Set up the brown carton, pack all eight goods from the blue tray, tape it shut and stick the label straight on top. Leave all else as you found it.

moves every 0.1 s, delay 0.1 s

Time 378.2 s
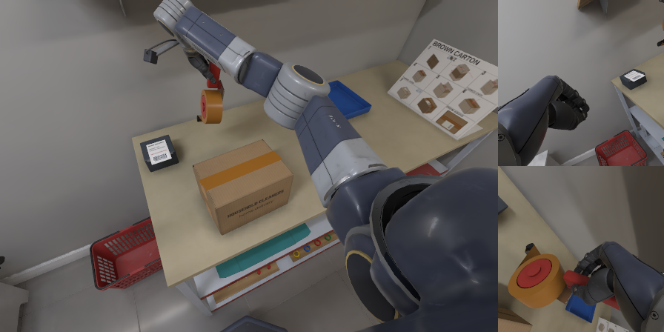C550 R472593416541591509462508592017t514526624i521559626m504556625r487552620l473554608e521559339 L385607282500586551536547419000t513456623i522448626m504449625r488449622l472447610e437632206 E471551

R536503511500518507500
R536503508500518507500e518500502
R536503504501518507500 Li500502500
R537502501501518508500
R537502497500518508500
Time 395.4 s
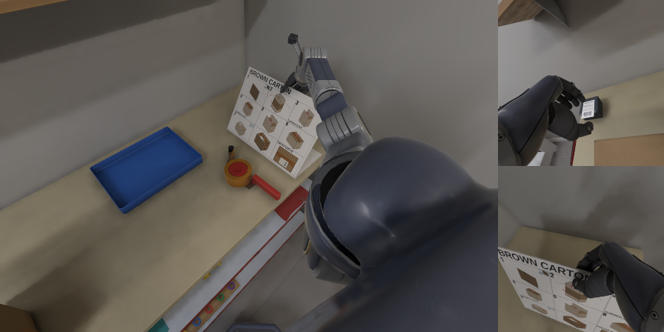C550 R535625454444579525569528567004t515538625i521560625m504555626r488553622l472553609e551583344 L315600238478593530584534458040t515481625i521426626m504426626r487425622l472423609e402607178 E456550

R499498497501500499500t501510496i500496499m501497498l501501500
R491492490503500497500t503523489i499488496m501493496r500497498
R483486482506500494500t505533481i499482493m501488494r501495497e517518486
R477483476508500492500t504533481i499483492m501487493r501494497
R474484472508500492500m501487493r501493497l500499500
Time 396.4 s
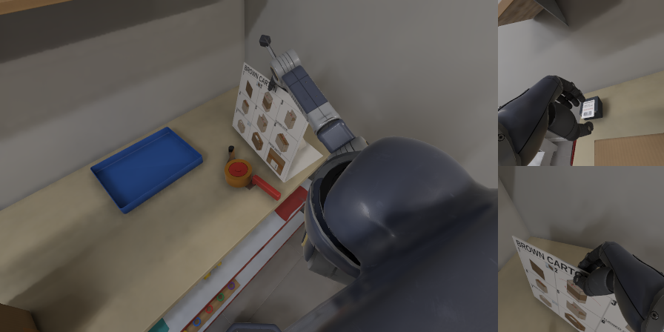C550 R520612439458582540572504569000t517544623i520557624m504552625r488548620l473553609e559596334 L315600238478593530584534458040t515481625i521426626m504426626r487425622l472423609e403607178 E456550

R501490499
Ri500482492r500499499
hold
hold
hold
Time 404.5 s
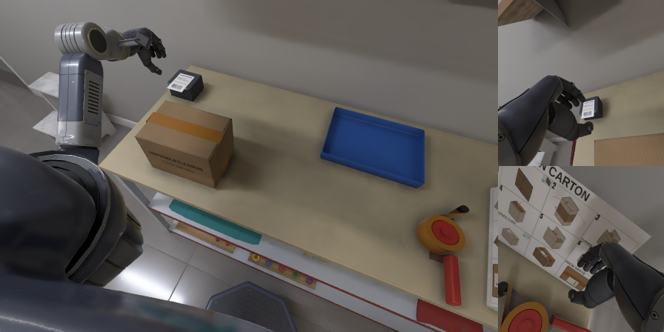C556 R668635282497598521591511460046t515517625i521577625m504578626r487578621l473580609e613598212 L435598406520593532493534406040t515481625i521426626m504426626r487425622l472423609e413605303 E524557

R455537501492499499500e485519502
R456537501491499499500e486516503
R463541500490499499500e487515508
R471542500490498499500e489513511
R483527499493499499500e494508508
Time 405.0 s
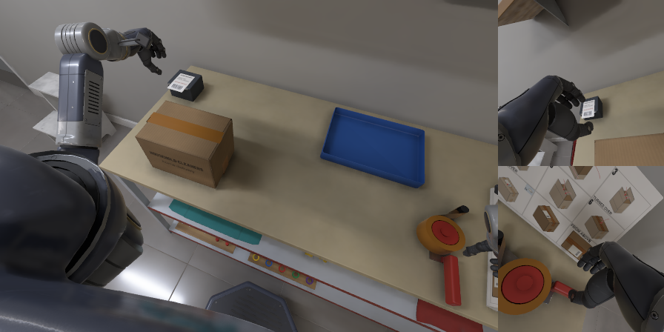C556 R646657283499600504592502460046t515516625i521577625m504578626r487578621l473580609e605609214 L435598406520593532493534406040t515481625i521426626m504426626r487425622l472423609e413605303 E524557

R495509499e499502504
hold
hold
hold
hold
hold
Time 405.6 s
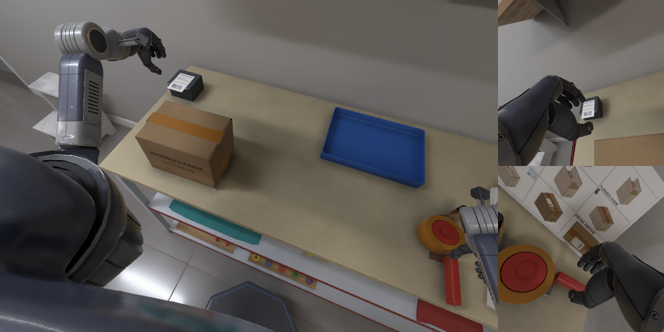C556 R643661283500600500592500461046t515516625i521577625m504578626r487578621l473580609e603611215 L435598406520593532493534406040t515481625i521426626m504426626r487425622l472423609e413605303 E524557

R501500499
hold
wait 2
R501511498
R502523498
R502528498
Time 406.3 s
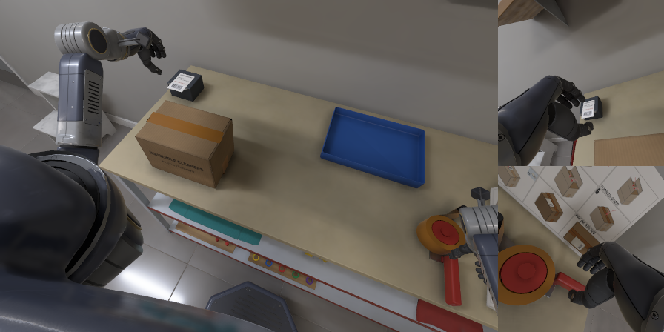C556 R644663282500600500592500461046t515516625i521577625m504578626r487578621l473580609e603611216 L435598406520593532493534406040t515481625i521426626m504426626r487425622l472423609e413605303 E524557

R503526498t500505500i500496500m500495500r500496500l500497500
R502522499t500506500r500495500l500496500e498502503
R500516499t500506500i500496500m500494500r500495500l500496500
R500508499t500501500i500499501m500499500r500496500l500496500
Rt501508498i500496499m500497499
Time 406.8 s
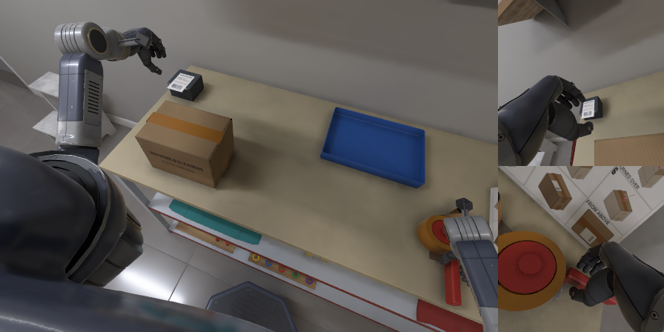C556 R645676282500600500592500461036t515522625i521573625m504572626r487573621l473576609e600613217 L435598406520593532493534406040t515481625i521426626m504426626r487425622l472423609e413605303 E524557

Rt500501500i500497500m500499500
Rt500506499i500497499m500497499r500495500l500495500
Rt500500501i500499500m500497500r500497500l500497500
Rt500503500i500496500m500495500r500495500l500495500
Rt500503501i500497501r500495500l500495500
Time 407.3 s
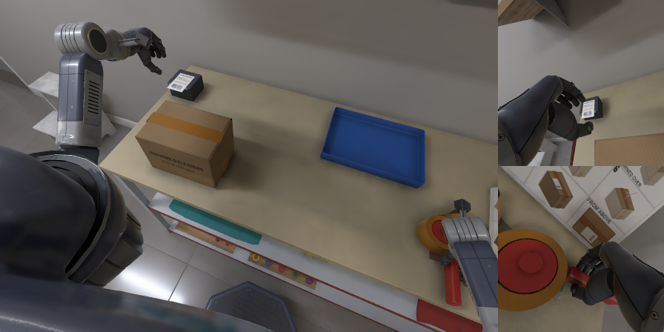C556 R645677282500600500592500461027t515527624i521569625m504569625r487568621l473570609e600614217 L435598406520593532493534406040t515481625i521426626m504426626r487425622l472423609e413605303 E524557

Rt500504500i501497500m500495500l500495500
Rt500499500i501496500m500495500r500495500l500495500
Ri500495500m500495500r500495500l500494500
Rm500501500r501500500l500494500
Ri500495500m500502500r500502500l500494500
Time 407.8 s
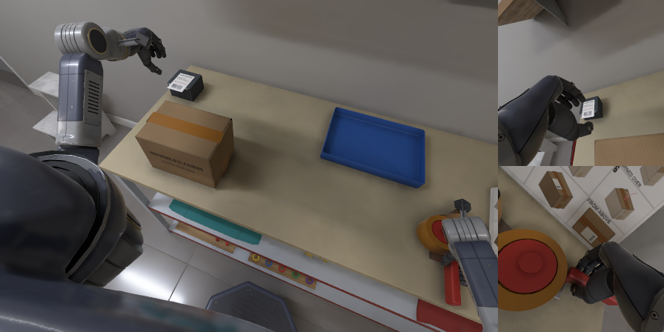C556 R645677282500600500592500461021t515527625i521564625m504562625r487562622l472562609e600614217 L435598406520593532493534406040t515481625i521426626m504426626r487425622l472423609e413605303 E524557

Ri500495500l500497500
Ri500495500l500500499
Rt501513497i500495498m500497499r500498499l501500499
Rt502528491i499489495m501493497r500496499l501499500
Rt504539483i499482491m501490496r501495498l500499500
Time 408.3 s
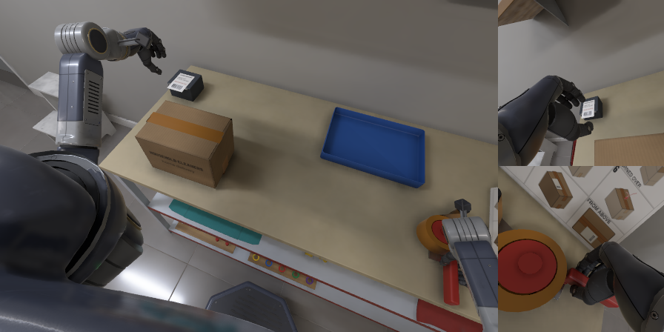C556 R645677282500600500592500461020t515526625i521559626m504563625r487563622l472559609e600614217 L435598406520593532493534406040t515481625i521426626m504426626r487425622l472423609e413605303 E524557

R500498499t504538483i499479491l500497499
R501491500i499478491m500491497r501496499l501496499
R502482503t504537483r500497499
R503472507
R504463511t502540481m500494497e514487508
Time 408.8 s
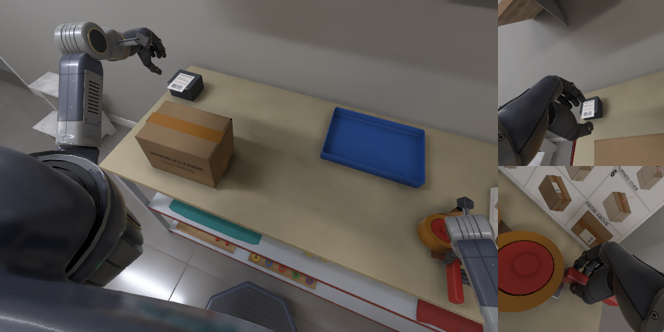C556 R645673283500600499592500461016t517528625i529558625m504559624r488560621l474558609e601613217 L435598406520593532493534406040t515481625i521426626m504426626r487425622l472423609e412605303 E524557

R507458515e518483513
R509457519e518482519
R510459524t503540481i490480490m501494498e517481524
R512461528e515479528
R513465531e513477532
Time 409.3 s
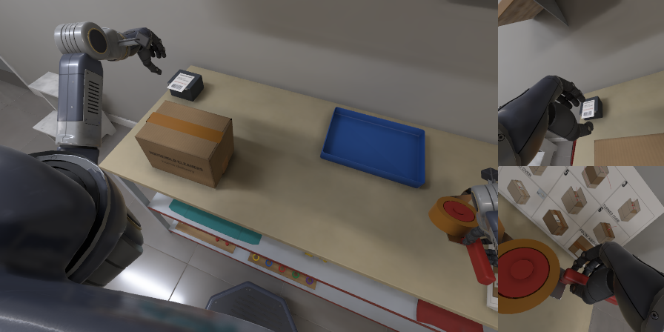C556 R649652292500600499592499461016t516528624i526559625m504559623r488560620l473558609e610604226 L435598406520593532493534406040t515481625i521426626m504426626r487425622l472423609e412605303 E524557

R513468530e511476533
R508461519t504537483i504477490r500499500l499500500e510478522
R502455506e509481509
R499468498e506488502
Re502495500
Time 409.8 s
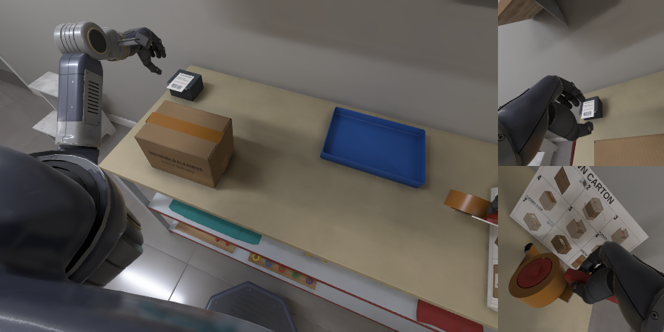C557 R654632304500600499592500461015t516530624i515561625m504560624r488558620l473556609e616592238 L435598406520593532493534406040t515481625i521426626m504426626r487425622l472423609e412605302 E524557

R500498498501500500500t502536483i504476489m500492497r500498500
hold
hold
Rt503538482i492480491r501496499
R500493498501496499500 L499502488500501500500t500507500i500493500m500492500r500493500l500493500
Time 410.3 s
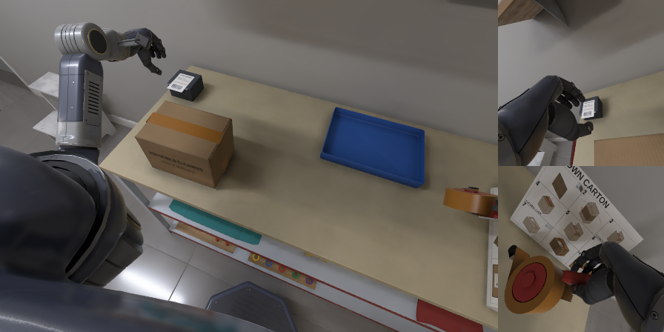C557 R654630305500600499592500461016t514528624i530557624m504561625r487559621l472556609e616591238 L435598406520593532493534406040t515481625i521426626m504426626r487425622l472423609e412605302 E524557

R501485497501488499500 L500506469499502500500t500516500i500485500m500484500r500485500l500485499
R502479495501482499500t505538483r501495498 L500509457497503500500t500523500i500478500m500480500r500478500l500480496
R504477494501480498500 L500510453496504501500t500519500m500482500r500482500l500486495
R506478494501480498500 L499511453495505501500i500490499e501514474
R507480494501480498500e506492478 L499511455495505500500m500495499e502513474
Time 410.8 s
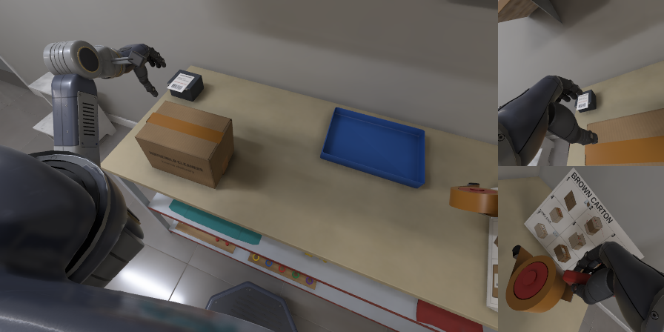C556 R655623303502600500599498484016t514529624i523559625m504561625r488559621l472556609e618590231 L435602390520594528489531406084t515503625i521404626m504405626r487403622l472402606e414612292 E524557

R507480494501480498500e505492477 L499508466496503500500
R507479493501480497500e503493477 L499504483
R507480493501480497500t506538483i497478491r501494497e502495477 L499501495
R508481493501481497500e501495478
R507482493502481497500e500495478
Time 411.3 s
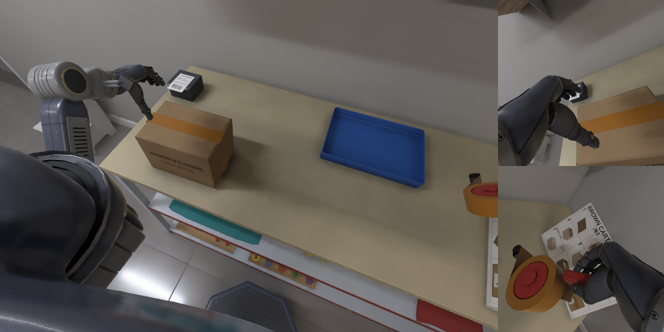C556 R660613301507600501597493522016t515529624i525559625m504561625r488558621l472556609e620586219 L435606376521595523485526405091t515506625i521400625m504400625r487400622l473403606e415617284 E524557

R506482492502480496500t505539482i492479490
R506483492501480496500
R505484493501481496500t506540482i491479490
R504485494501481496500i490479490r500496498
R504486494501481495500
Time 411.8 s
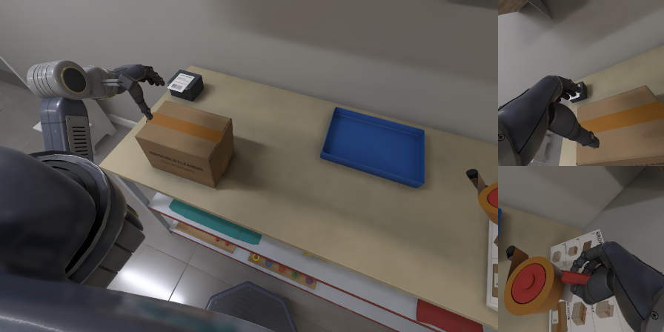C556 R664604298513599506582486556016t515527624i528557625m504561625r488557621l472556609e620584207 L435606376521595522485526405091t515506625i521400625m504400625r487400622l473403606e415617284 E524557

R503487494501481495500i497479490r501495498
R502489494501481495500i500479491e497497486
R502490494501481495500e498496488
R502491494501481495500t505539482i496478490e497498490
R501491494502481494500i494477489
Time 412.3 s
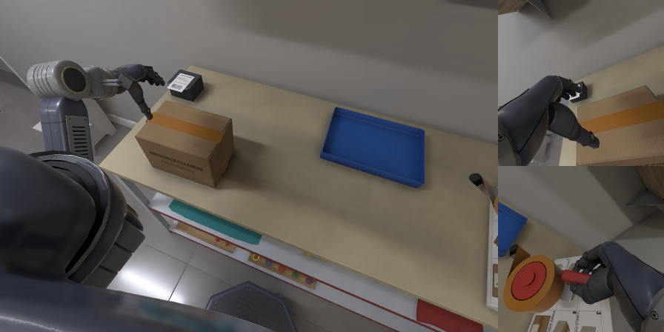C556 R667598295520597512555479581016t517528625i526558625m504561625r488557621l473556609e618583199 L435605376521595522485526405091t515506625i521400625m504400625r487400622l473403606e415617284 E524557

R501492494502481494500i497478490
R501493495502481495500i503481492r501495498
R501493495502481494500
R500494495503481494500t503538482i501479491
R501495494503481494500
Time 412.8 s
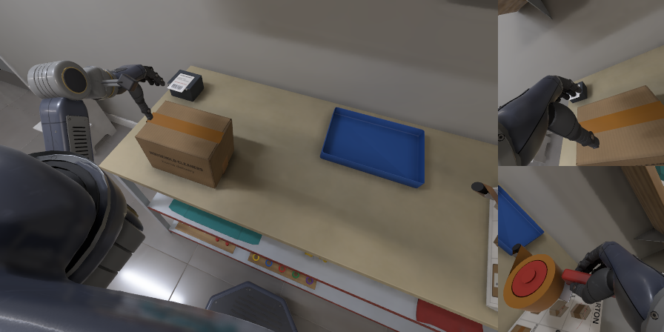C556 R668595293525594523519472594016t517529624i521560625m504561625r488557621l473556609e616585196 L435606377521595522485526405091t515506625i521400625m504400625r487400622l473403606e415617284 E524557

R501496494503481494500i498478490r501494497
R500496495503481493500
R500496495503482493500i496477489e504498506
R501496495502482493500
R501495495502482493500t502538482i498478490r501495498
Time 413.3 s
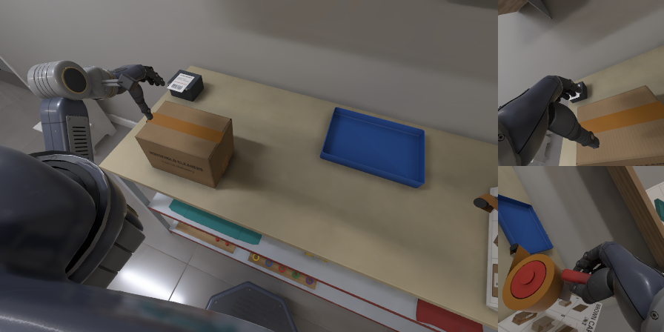C556 R669594291526589537482467593016t517529624i522559625m504561625r488556621l473556609e615587198 L435606377521595522485526405091t515506625i521400625m504400625r487400622l473403606e415617284 E524557

R500496496503481493500i502480492
R500497495503481493500
R500497495502482492500t500537483r501494497
R500497495502482492500i498478490
R500497496502482492500
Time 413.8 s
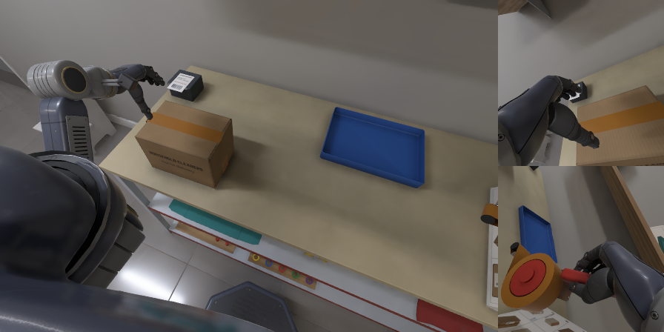C556 R670593290523584549450467580016t519529624i523559625m504561625r488556621l472556609e618585204 L435606376521595522485526405091t515506625i521400625m504400625r487400622l473403606e415617284 E524557

R500497496502482492500i494477489r500495497e509484513
R500497496502482492500e509482513
R500497496502482491500
R500497496502483491500
R500497496501487493500
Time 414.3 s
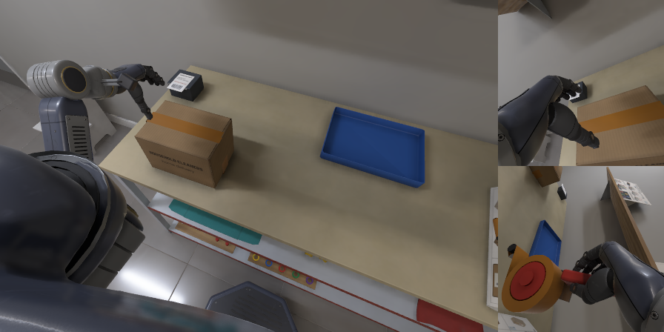C556 R671592289516578560419476553017t517528624i525558625m504561625r488556620l472556609e623577211 L435605376521595522485526405091t515506625i521400625m504400625r487400622l473402606e415616284 E524557

R499498497500493497500
hold
R498498499
hold
hold
hold
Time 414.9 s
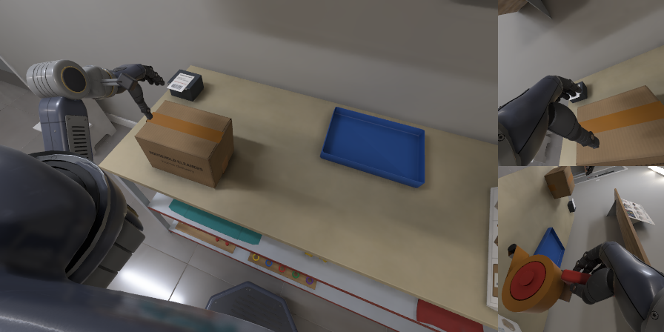C556 R671591288513576563412480542017t517528624i524558625m504561625r488556620l472556609e624573215 L435605376521595522485526405091t515506625i521400625m504400625r487400622l473402606e415616284 E524557

R497498499 L498500500
hold
L498500499
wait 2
L498500499
Rt500539482r501494497 B500503500
B500509501
